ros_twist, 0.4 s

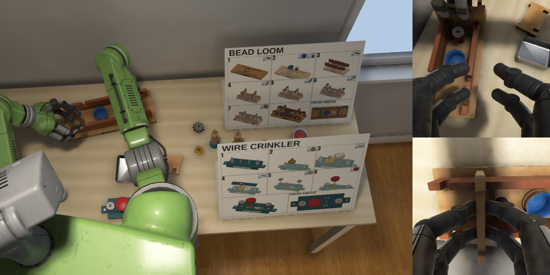R 591 -54 87, 0 0 -100, -18 98 0, 3, tips 19 -10 145, 18 9 146, -18 9 146, -18 -10 145. L 500 97 139, 16 -62 -77, -97 -26 1, 28, tips 18 22 146, 18 -22 146, -18 -22 147, -18 22 147. Base. Camera -103 -269 1469, 37 -2 -93, -6 -100 0

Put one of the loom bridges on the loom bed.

right_twist: {linear: {x: 0.001, y: 0.001, z: -0.022}, angular: {x: 0.00, y: 0.00, z: 0.00}}
right_gripper: {position: 0.000}
right_thumb: {thumb_x: 0.000, thumb_y: 0.000, thumb_z: 0.000}
right_index: {index_x: 0.000, index_y: 0.000, index_z: 0.000}
right_middle: {middle_x: 0.000, middle_y: 0.000, middle_z: 0.000}
right_ring: {ring_x: 0.000, ring_y: 0.000, ring_z: 0.000}
left_twist: {linear: {x: 0.000, y: 0.000, z: 0.000}, angular: {x: 0.00, y: 0.00, z: 0.00}}
left_gripper: {position: 0.027}
left_thumb: {thumb_x: 0.000, thumb_y: 0.000, thumb_z: 0.000}
left_index: {index_x: 0.000, index_y: 0.000, index_z: 0.000}
left_middle: {middle_x: 0.000, middle_y: 0.000, middle_z: 0.000}
left_ring: {ring_x: 0.000, ring_y: 0.000, ring_z: 0.000}
cmd_vel: {linear: {x: 0.000, y: 0.000}, angular: {z: 0.000}}
